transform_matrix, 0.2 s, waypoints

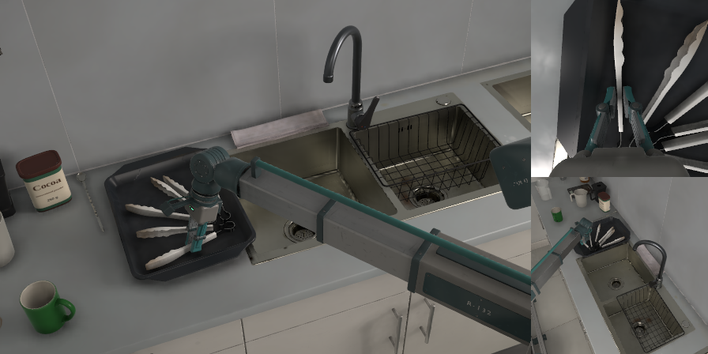R 699 571 190, -9 33 -94, 96 26 0, 12. Camera -420 678 1398, 71 -19 -67, -31 -95 -6
matrix: -0.248 0.964 -0.090 0.699 0.907 0.264 0.327 0.571 0.339 -0.001 -0.941 0.190; gripper: 0.012

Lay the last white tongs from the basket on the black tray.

matrix: -0.247 0.964 -0.093 0.699 0.907 0.264 0.328 0.571 0.341 -0.003 -0.940 0.190; gripper: 0.018
